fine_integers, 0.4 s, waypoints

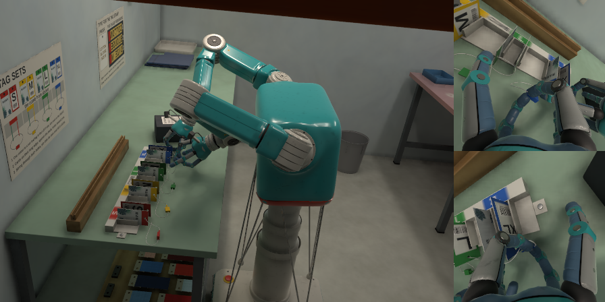R 452 -121 28, 45 20 -87, -80 -35 -49, 0, tips 0 -3 108, 76 0 122, 0 7 112, -76 0 122. L 403 -6 57, 82 -2 -57, 55 -24 80, 2, tips 0 7 111, 76 0 121, 0 -8 111, -75 0 122. Base. Camera 227 1302 788, 0 -89 -46, -100 -5 8
45210,-12134,2815,-22485,14661,-3919,0,0,-269,10807,7555,0,12170,0,689,11213,-7598,0,12159,40260,-589,5666,18608,14459,9639,186,0,732,11127,7556,0,12147,0,-795,11147,-7528,0,12220,0,0,0

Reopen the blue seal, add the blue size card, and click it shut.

45204,-12133,2811,-22512,14652,-3891,16,0,1098,9614,7564,0,12163,0,-1759,8636,-7563,0,12174,40287,-592,5714,18522,14451,9706,0,0,-931,9581,7595,0,12164,0,1603,8653,-7519,0,12227,-46,7,-10
